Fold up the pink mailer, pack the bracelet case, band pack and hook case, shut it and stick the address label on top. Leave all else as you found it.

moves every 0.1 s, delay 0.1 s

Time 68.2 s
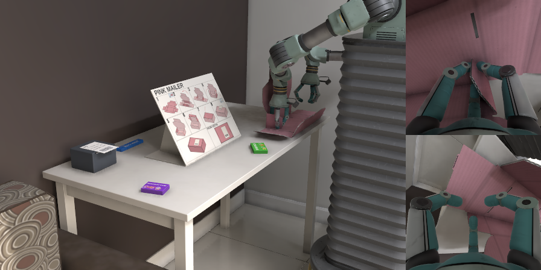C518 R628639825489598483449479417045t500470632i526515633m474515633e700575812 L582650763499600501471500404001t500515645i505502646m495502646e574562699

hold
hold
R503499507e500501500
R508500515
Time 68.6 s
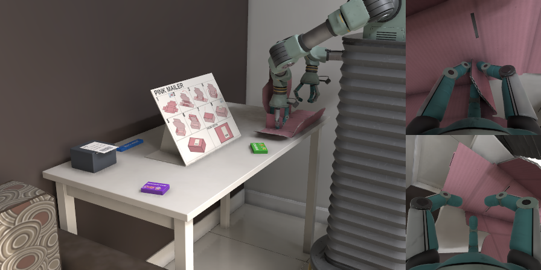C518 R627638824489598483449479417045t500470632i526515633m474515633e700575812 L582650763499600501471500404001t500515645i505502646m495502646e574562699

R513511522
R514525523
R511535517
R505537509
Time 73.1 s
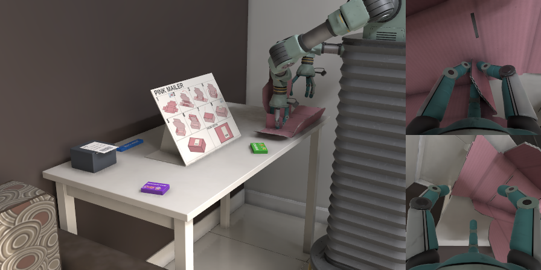C518 R623629831489598482449479416112t500436649i555532649m445532649e695570815 L582650763499600501471500404001t500515645i505502645m495502646e574562699

Rt500487497 Li479508486m521508486
hold
Li480508486m520508486
hold
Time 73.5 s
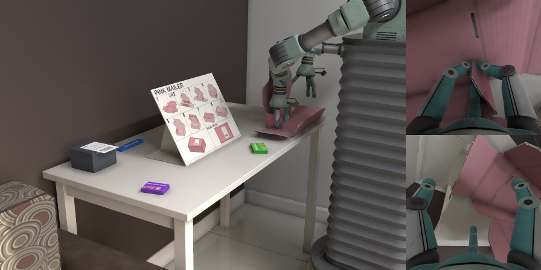C518 R623629831489598482449479416142t500418647i570540647m430540647e695570815 L582650763499600501471500404001t500515645i505502645m495502646e574562699

R500503503501498499500t500510501i494497500m505497500 Li479508486m521508486
R501513511504493498500t500514500i490494500m510494500
R502522519508487496500t500512500i490494500m510495500
R503528524510484495500t500507499i491495499m509495499
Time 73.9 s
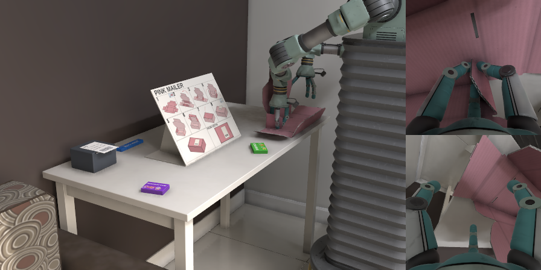C518 R624631833491598484453482414127t500429647i562536647m437536647e694570815 L582650763498600501471500404001t500515645i505502645m495502645e574562699

R501526518510485495500t500505500i491495500m509495500 Li478508486m522508486
R494518503506490497500t500504500i490495500m509494500
R487510486502495500500t500505500i490494500m510494500
R482504476498499501500t500507500i490494500m510494500e489509489
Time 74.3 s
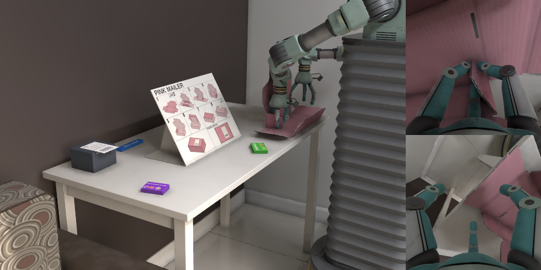C518 R624640838497600492466492406106t500436647i551530647m448530647e688571813 L582650763499600501471500404001t500515645i505502645m495502645e574562699

R487503470499501501500t500508500i496498500m504498500
R501502466502505499500t500508500i496498500m504498500
R513501461505509498500t500508500
R515500455507511496500t500501500i492495499m508496499
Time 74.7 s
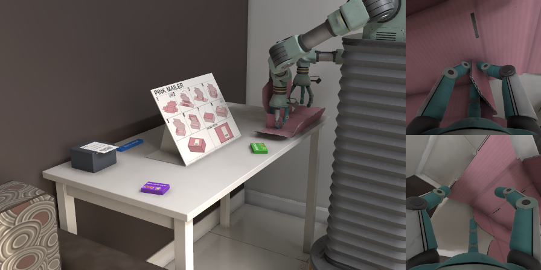C518 R621641828497600493464492407089t500446647i544526647m455526647e687575810 L582650763499600501471500404001t500515645i505502645m495502645e574562699

R507499451506512497500t500510499i480488496m521489496
R496498448504512497500t500525495i468481489m534482489
R488498451502510499500t500501500i507504501m495505501
R481499458500506499500m482513504
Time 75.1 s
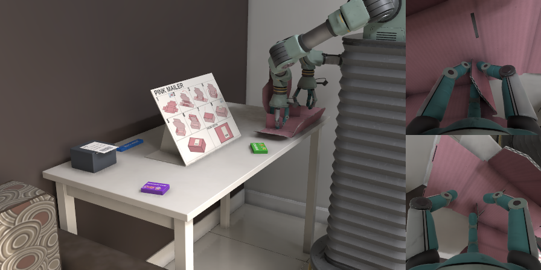C518 R623640812499600500451500413041t500464645i521512641m478511641e693580807 L582650763498600501471500404001t500515645i505502645m495502645e574562699

R479499469m473518505
R481499481m481512500
R486499490m488508499
R490500495
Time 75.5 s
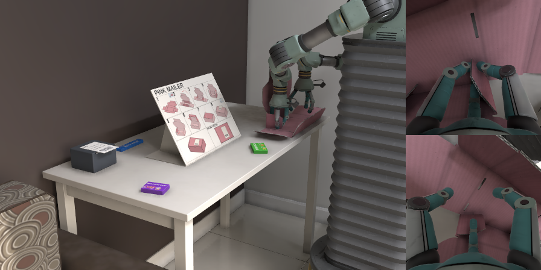C518 R617640802500600500448500415086t500451647i542524647m452528647e687582803 L582650763499600501471500404001t500515645i505502645m495502645e574562700

R494499501500500500500m497503499
R505497513m500500499e505499503
R517494527m502499500
R529491541m504497500
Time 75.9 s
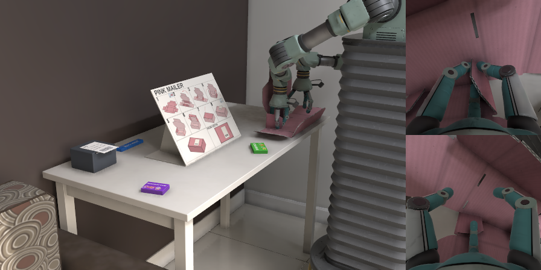C518 R616640803500600500448500415089t500450647i543525647m449531646e685582802 L582650763499600501471500404001t500515645i505502645m495502645e574562700

R540487548499504501500m504496500
R554482551496513503500m505496500
R563484541493519505500m505497500
R564497518493517505500e572491509
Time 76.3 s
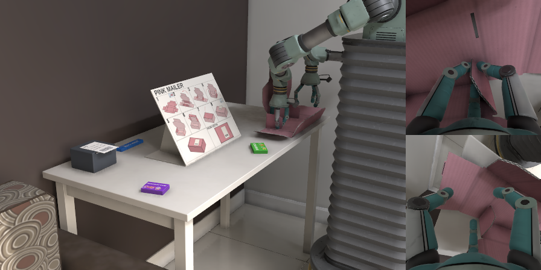C518 R631635819498600498441497419085t500450647i543525647m454527646e698578809 L582650763499600501471500404001t500515645i505502645m495502645e574562700

R553509497494511504500e560499497
R532511489
R513505494
hold
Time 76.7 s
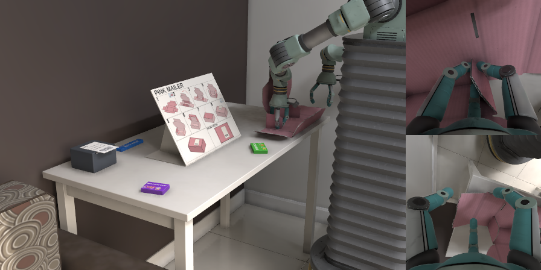C518 R648637819492599492432489428083t500450647i543525647m457525646e720576811 L582650763498600501471500404001t500515645i505502645m495502645e574562699

R499500500
hold
R500501499
R500505497
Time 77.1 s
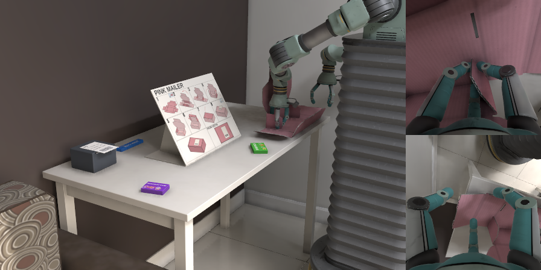C518 R648637819492599492432489428083t500450647i543525647m457525646e721576811 L582650763499600501471500404001t500515645i505502645m495502645e574562700

R499508493
R493509486
R488507480
R484506477
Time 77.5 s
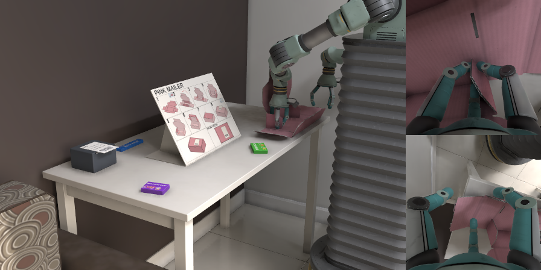C518 R647640817492599492432489428083t500450647i543525647m457525646e720577810 L582650763498600501471500404001t500515645i505502645m495502645e574562700

R481505481501499499500
R476502492502497498500
R470499502503495497500
R466497510504494496500
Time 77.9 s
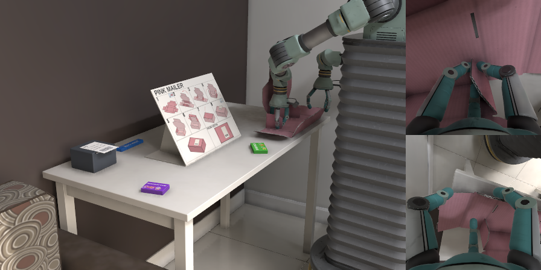C518 R641641812494600493433491426084t500450647i543525647m457525646e715580808 L582650763498600501471500404001t500515645i505502645m495502645e574562700

R465497508504496496500e458502497
R464496501505499496500
R467496492504502497500i498501500
R473496485503503498500i497502500
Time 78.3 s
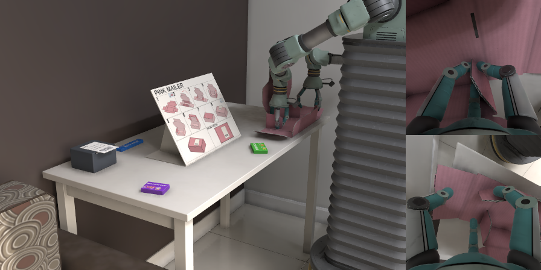C518 R629640814499600498436498423084t500450647i545523647m457525646e701580807 L582650763498600501471500404001t500515645i505502645m495502645e574562700

R480498481
R484499478
R487500481i499504500
R491500487
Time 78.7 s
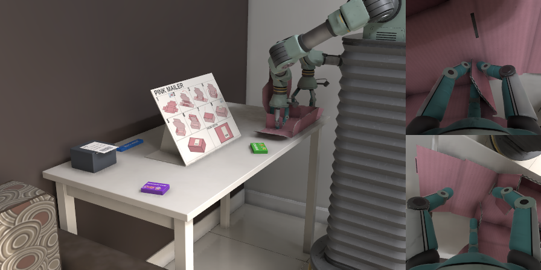C518 R622640808500600500434500425082t500450647i542523647m457525646e693581805 L582650763498600501471500404001t500515645i505502645m495502645e574562700

R498498499500499500500i500503500
R508492514500495500500i501503500m500500501
R517484530498491502500
R524473545492487506500i502501500e531481525
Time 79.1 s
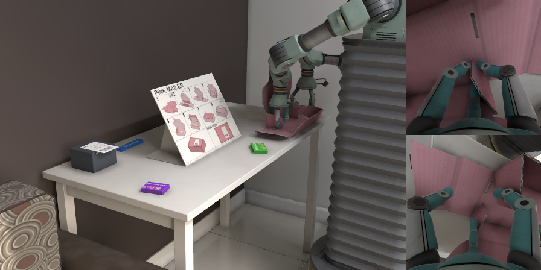C518 R622638808500600500436500423083t500450647i541526647m457525647e691581805 L582650763499600501471500404001t500515645i505502645m495502645e574562700

R525469547488486508500i502500500
R517477534490490507500i501498500
R508488516
hold
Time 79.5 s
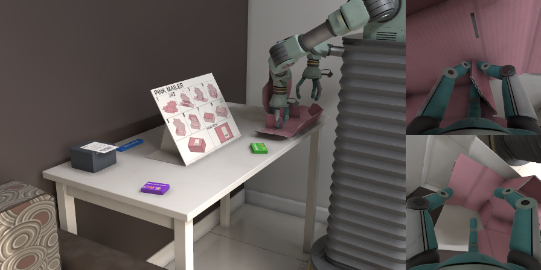C518 R630630822492599488448486415084t500450647i543526647m457525647e702575813 L582650763498600501471500404001t500515645i505502645m495502645e574562700

hold
hold
R505501506493504505500t500505500i496497500m504498500
R512502513485509511500
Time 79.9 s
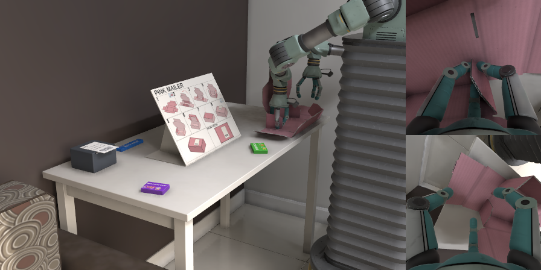C518 R630629822492599488449486415083t500450647i543525647m457525647e702574813 L582650763499600501471500404001t500515645i505502645m495502645e574562700

R518503520479513516500t500505500i496497500m504497500
R519503521478514518500t500501500i499499500m501499500
R519503521478514518500t500508499i490494498m510494498
R517504520479513517500t500502500i498499500m503499500
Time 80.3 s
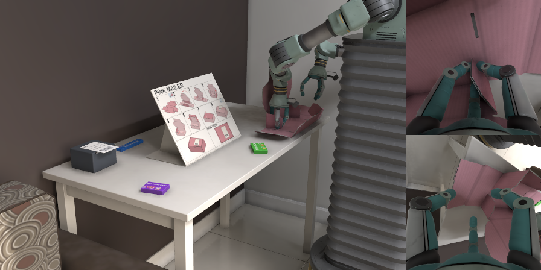C518 R635630827472591469443458430074t500456647i539522647m461523647e711575813 L582650763498600501471500404001t500515645i505502645m495502645e574562700

R513508515483511514500t500508499i490495498m510494498
R508514509488507510500t500498500i502502500m498501500
R503521502494504505500
R499525497i505503501m495503501
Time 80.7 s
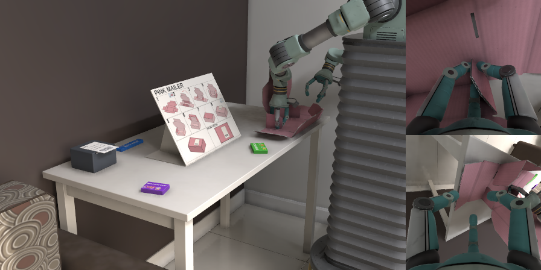C518 R639633832454577457444437447061t500460646i533519646m467519646e717576811 L582650763498600501471500404001t500515645i505502645m495502645e574562699

R496527495
R495526493500500500500
R491519486499499501500
R487509478498498502500e493512488
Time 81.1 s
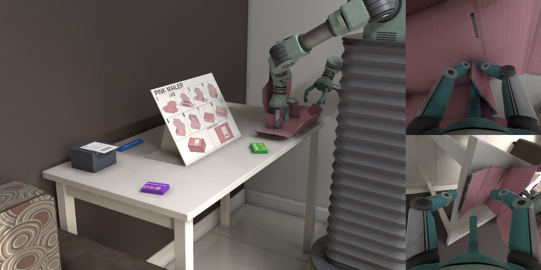C518 R638642830453576456444435448069t500458646i537521646m463521647e714580808 L582650763499600501471500404001t500515645i505502645m495502645e574562700

R483502471498497502500
R481500469498497502500
R480500469498496502500
R480499469499494501500
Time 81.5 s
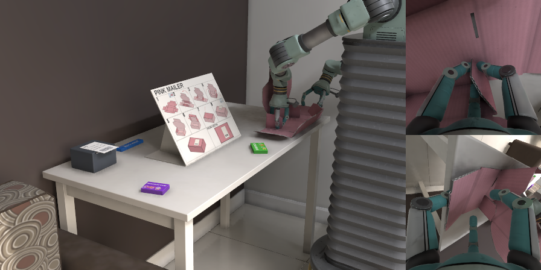C518 R633644821452574453448433448069t500458646i537522646m463521647e712584804 L582650763498600501471500404001t500515645i505502645m495502645e574562700

R480499469499493500500
R481498470500492500500
R484492476501491500500 L500515496
R487485481502490499500t500503500
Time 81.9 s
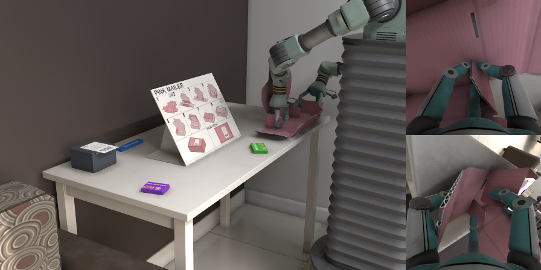C518 R627644811456573448452432444070t500455646i537521646m463521647e709586801 L582650763499600500471500404001t500515645i505502645m495502645e574562700

R489478486503491497500i496498500m504498499
R488476485505492496500t500508499i491495499m509495498
R485477480509494493500t500512498i487493497m513492497
R482479474514494491500t500510498i492495498m509495498
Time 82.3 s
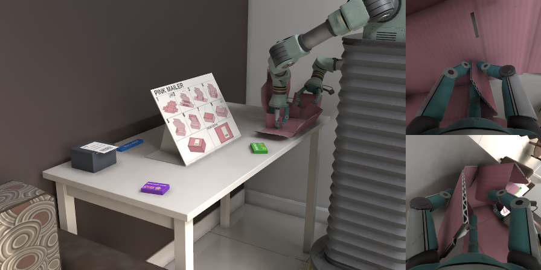C518 R624638806464577448456436436061t500457646i531518646m469518646e706584803 L582650763499600500471500404001t500515645i505502645m495502645e574562700

R480484470516496489500t500508499i495498499m505497499
R480489470516498490500i499500501m501499501e478499498
R485493478512500493500t500504500i501501501m499501501
Rt500503500i503502501m498501501
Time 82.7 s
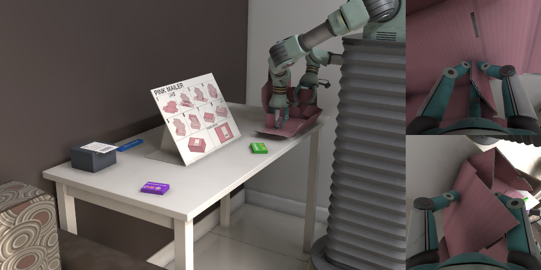C518 R618633797476589461453454425047t500461646i525514645m475514645e701583805 L582650763499600500471500404001t500515645i505502645m495502645e574562700

R497498496502500499500t500503500i504502501m497502501
Rt500503500i504502501
Rt500503500i503502501m497501501
R500499500t500502500
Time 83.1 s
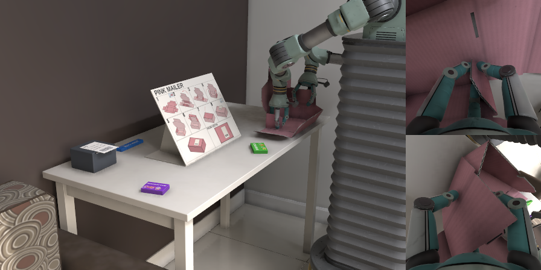C518 R617633796477591465452458423053t500460647i528516646m473516646e699583804 L582650763499600500471500404001t500515645i505502645m495502645e574562700

R503494502t500500499i504503501m496502501
R508488507499500500500t500495500i509505501m491506501
R517477518497500502500t500492499i512507500m488507500
R527470529493500504500t500493500m490506500
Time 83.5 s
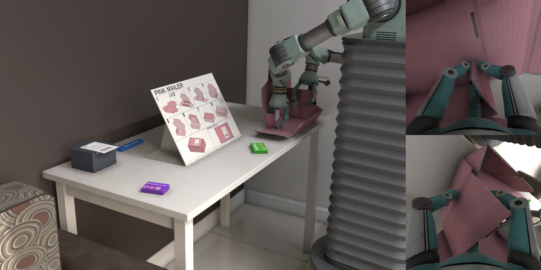C518 R618631797477590464452457423066t500456647i534520647m466520647e700582805 L582650763499600500471500404001t500515645i505502645m495502645e574562700

R535466538489500507500t500496500
R539468542485499509500t500498500e539480518
R541476545483498511500t500501500
R542488545483497513500t500501500
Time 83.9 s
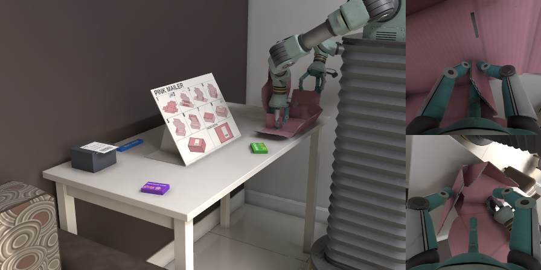C518 R630619809470583453457444429081t500450647i542524646m459524647e711575812 L582650763499600500471500404001t500515645i505502645m495502645e574562700

R541506542485496513500
R539523537487497514500
R533539524490501516500
R526550509493506518500
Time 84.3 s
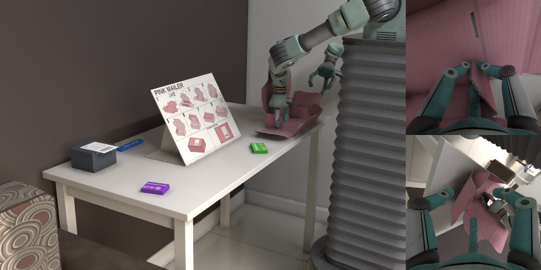C518 R644622823460567438470426440080t500451647i542524646m459524647e719572814 L582650763499600500471500404001t500515645i505502645m495502645e574562700

R514555491500505519500
R502552478508502519500
R491535469516502518500
R487517464522505517500e532534444
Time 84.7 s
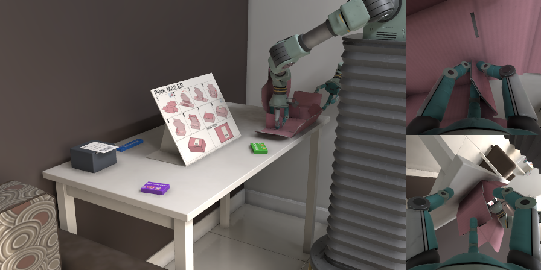C518 R648639820443557440484421440080t500451647i542524646m459524647e721582804 L582650763499600500471500404001t500515645i505502645m495502645e574562700

R486501460525508516500e540532436
R485495456526509515500e536531428
R484493457523510513500
R483494460518510511500
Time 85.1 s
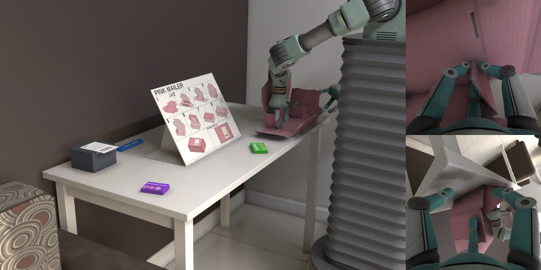C518 R643641807429559462492439421080t500451647i542524646m458523647e732593784 L582650763499600500471500404001t500515645i505502645m495502645e574562700

R483495466513509508500m500501500
R484496471508508506500m500502500
R487497479505505504500
hold
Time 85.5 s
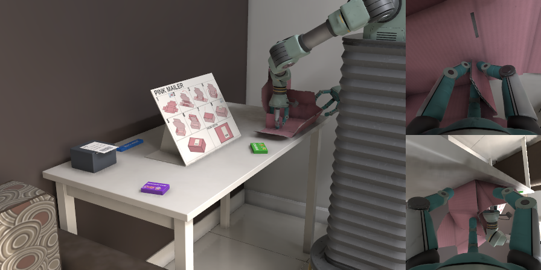C518 R637639797420556479488451414080t500451647i542524646m458523647e736599764 L582650763499600500471500404001t500515645i505502645m495502645e574562700

R496499495m500503500
R497500498500500500500m500504500
Rm501504500
R498500499m501504500
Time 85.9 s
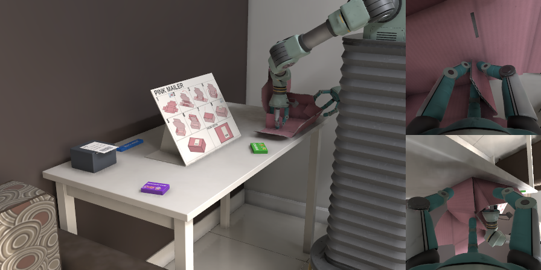C518 R636639795419555481487452413081t500451647i542524646m457523646e736600759 L582650763499600500471500404001t500515645i505502645m495502645e574562700

Rt500501500i499500500m502504500
R495499498500500501500t500509500i492495500m509497500
R489498497501502502500t500512500i490494500m511495500
R483497497500501505500t500512500i490494500m511495500
R480497500499498507500t500505500i491495500m511494500e483505500
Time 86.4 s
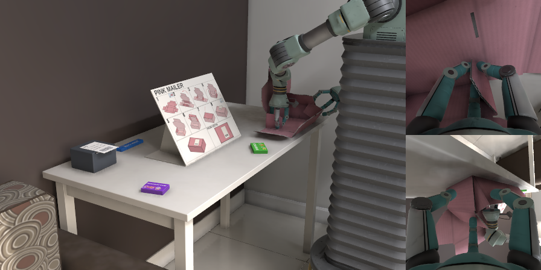C518 R635638795417554482487452413069t500459647i536521646m461522646e735601758 L582650763499600500471500404001t500515645i505502645m495502645e574562700

R481496502498495506500t500505500i501501500m505498500
R485496504499494504500t500504499i496499499m504499499
R489495502500493499500t500505499i494498499m505498499
R494496501501493496500t500503499
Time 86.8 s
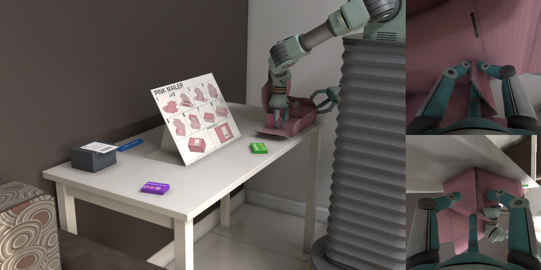C518 R630637795414547479493450414055t500467646i533518646m469517646e730602760 L582650763499600500471500404001t500515645i505502645m495502645e574562700

R496496499503493493500
R497497498505494492500i494498498
R498497497506494491500
R498498497506494492500i496498499
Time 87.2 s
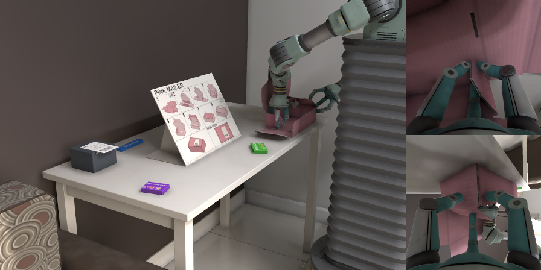C518 R629636795419552474497453412048t500469646i530517646m471514645e730601765 L582650763499600500471500404001t500515645i505502645m495502645e574562700

R497498497505494491500
R496500497505493490500
R493500495507490482500
R489501494512487471500e468490544
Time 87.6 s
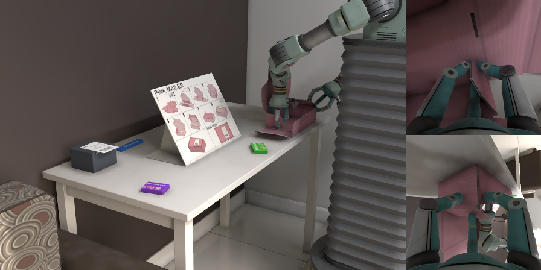C518 R629635794426561473499459409047t500469646i528516645m471513645e729600770 L582650763499600500471500404001t500515645i505502645m495502645e574562700

R488502493517487461500e451487550
R489503495521491457500m501502500e438486545
R491504496524495456500e430486535
R492504496525497456500e422485525
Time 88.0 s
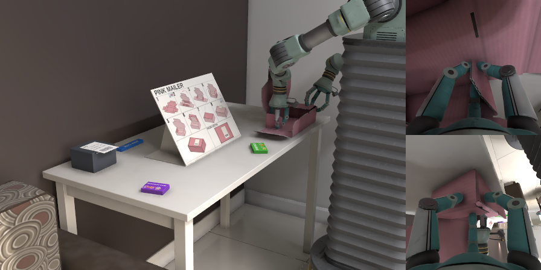C518 R626636792458587477499474403046t500469646i527515645m472515645e717596785 L582650763499600500471500404001t500515645i505502645m495502645e574562700

R494505498522491466500t500505499i496498499m503499500e435488515
R498506501514483480500t500506499m503498500e461491508
R502508504506471492500i496497499e488495506
R505508506502462497500t500506499i496495499m504498500e501496507
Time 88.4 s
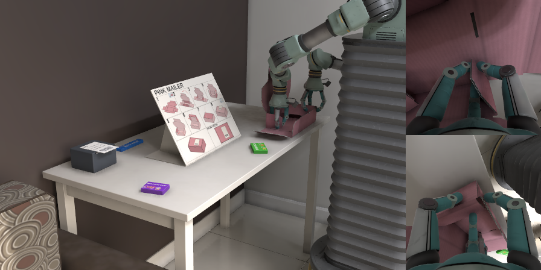C518 R626638792497600499502499400045t500469646i526516645m473515645e696592791 L582650763499600500471500404001t500515645i505502645m495502645e574562700

R503507507503463501500t500506499i495495499m506497499e508498505
R499506507506471506500t500507498i495494498m507497498e513502500
R493506506508483511500t500508498i492493497m510495497
R490506506509492514500i492495497
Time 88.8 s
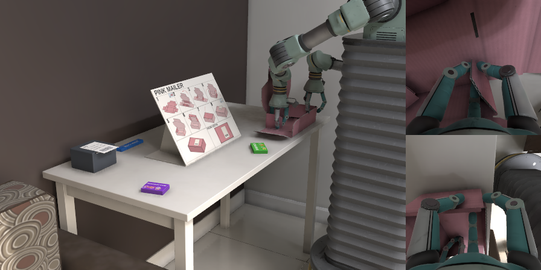C518 R627640794497600502540503408039t500474645i524513645m474513645e698591793 L582650763499600500471500404001t500515645i505502645m495502645e574562700

R489507503510497515500t500501501i495499499m505496499
R492509500510498515500t500498501i500504501m499497500
R495509498508499512500t500497501i502506502m497499501
Rt500497501i502506502m496500501
